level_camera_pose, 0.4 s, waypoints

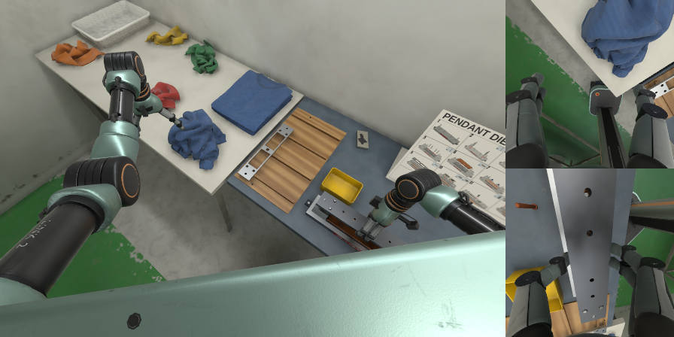R 360 709 195, -14 98 -15, -60 -20 -77, 50, tips 0 -33 145, 12 34 147, -12 34 147. L -320 589 497, 0 100 0, 99 0 14, 126, tips 0 75 145, 12 -74 147, -12 -74 147. Base. Camera 807, 0 87 50, 100 0 0
R590677299486598485440480423050t500500500i500500500m500500500 L420647374500600500599500514126t500500500i500500500m500500500 B500500500

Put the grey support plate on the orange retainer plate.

R590679299486598485440480423036t500530489i500475494m500474492
